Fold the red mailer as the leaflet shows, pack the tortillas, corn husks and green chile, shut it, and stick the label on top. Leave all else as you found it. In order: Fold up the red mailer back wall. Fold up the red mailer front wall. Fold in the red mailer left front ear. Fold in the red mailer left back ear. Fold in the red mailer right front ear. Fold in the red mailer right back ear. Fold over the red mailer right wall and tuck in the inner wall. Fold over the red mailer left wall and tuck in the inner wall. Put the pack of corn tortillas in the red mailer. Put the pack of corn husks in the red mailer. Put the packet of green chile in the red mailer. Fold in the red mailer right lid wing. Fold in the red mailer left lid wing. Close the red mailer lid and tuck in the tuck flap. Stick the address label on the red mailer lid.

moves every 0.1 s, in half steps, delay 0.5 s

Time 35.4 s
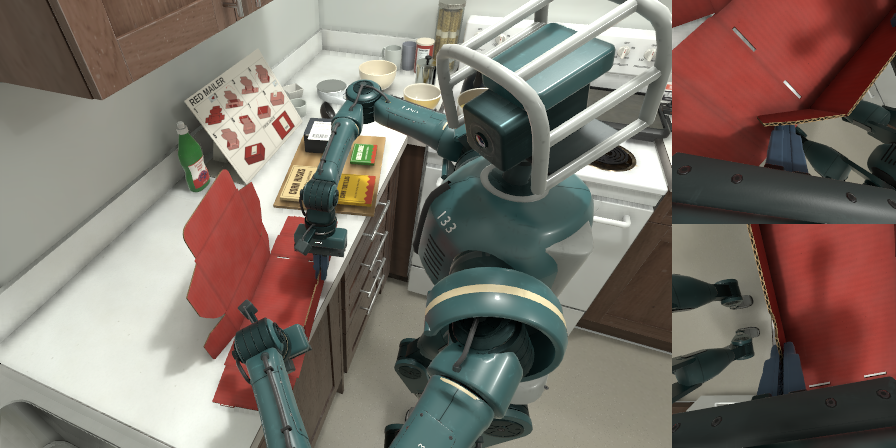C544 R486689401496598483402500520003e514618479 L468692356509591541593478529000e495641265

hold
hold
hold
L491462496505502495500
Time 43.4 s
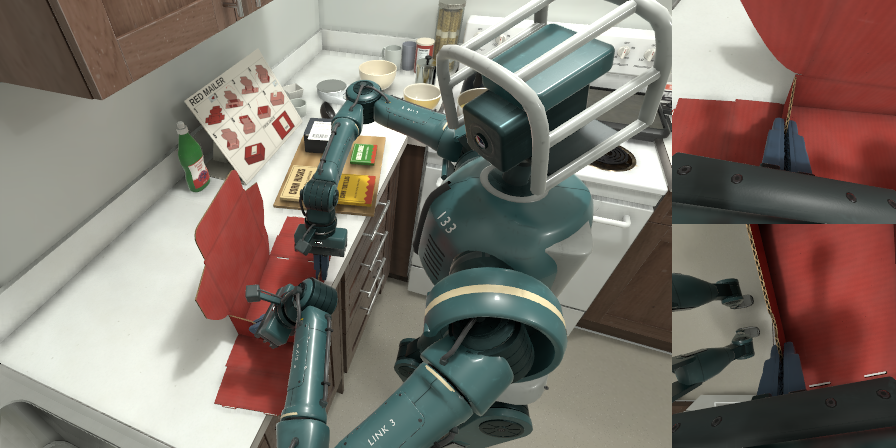C544 R486689401497598483402500519003e514618479 L451686366436574522531499595003e486650279

hold
hold
R498502500500500500500 L500528498497500495500
hold
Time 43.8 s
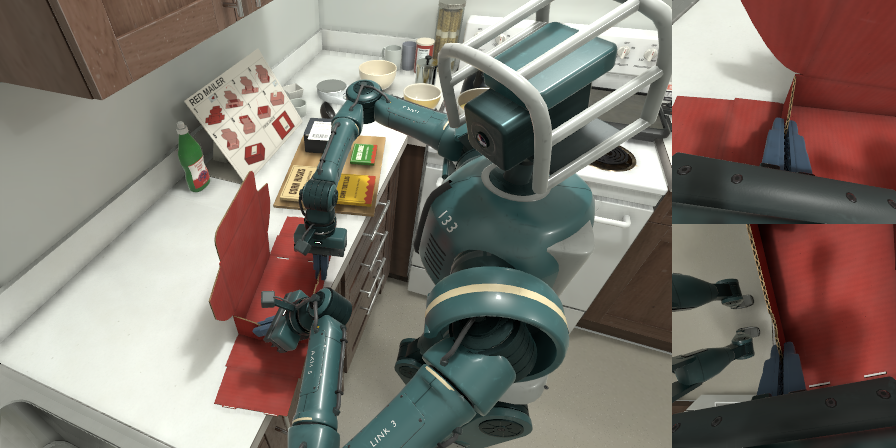C544 R486689401497598483402500519003e514618479 L452688366428565523530500595003e488653279

hold
hold
R498502500500500500500
hold
hold
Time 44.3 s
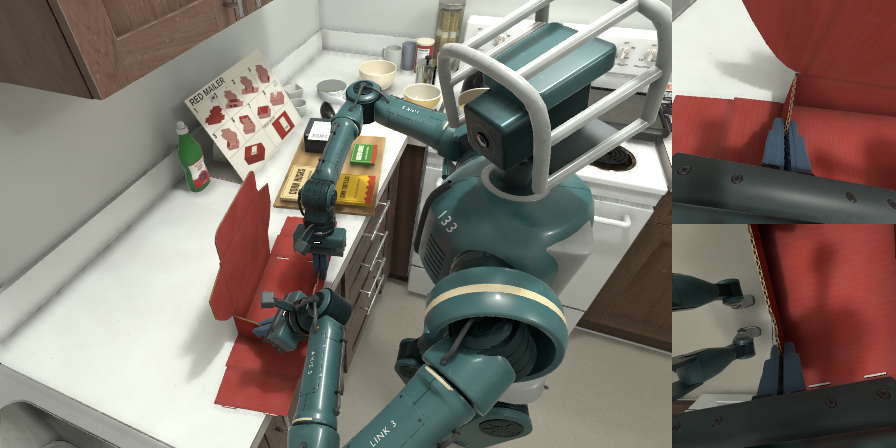C544 R486689401498598482402501519003e514618479 L452689366428565523530499595003e488653279

hold
R498500500500500500513
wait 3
R498500502500500502505
R501496504501500504500
R506482510
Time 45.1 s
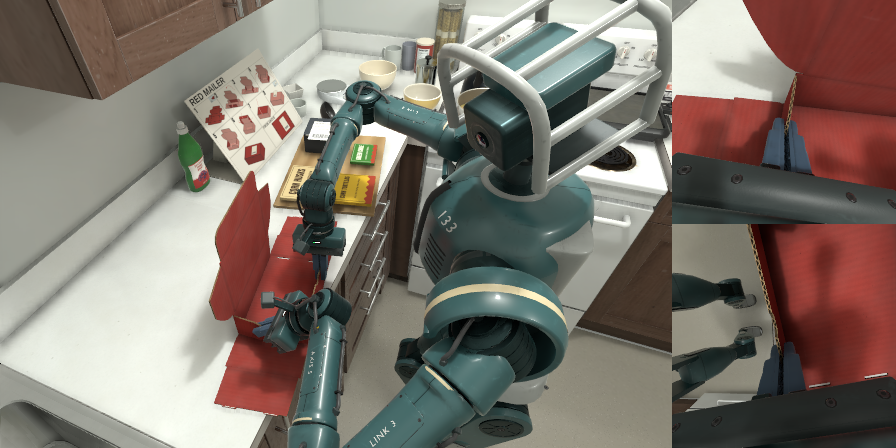C544 R486689401499598482402502519003e514618479 L452689367428565523530499595003e488653279

R508450518496506501500
R512430527488512497491
R528448547482520496500
R543476565480526496482
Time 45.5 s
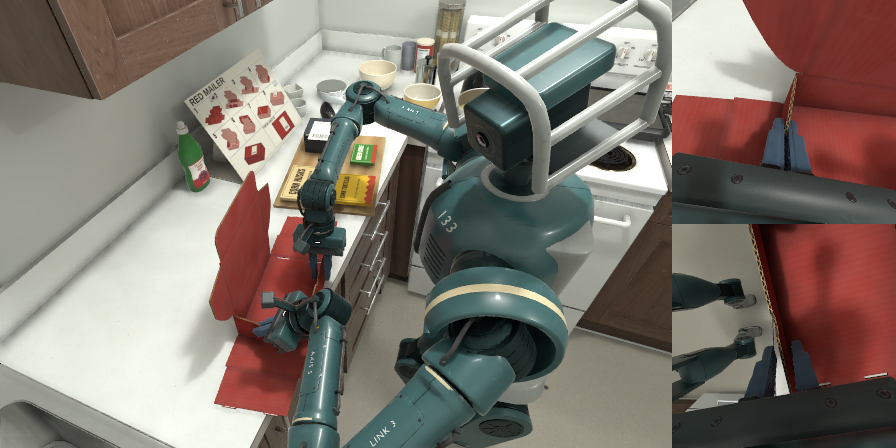C544 R486689401499598482402502519020e514618479 L452689367428565523530499595003e488653279

R555494574479528495500e615514581
R555502574479526491500
R543510571481526485500
R530522566484524480500
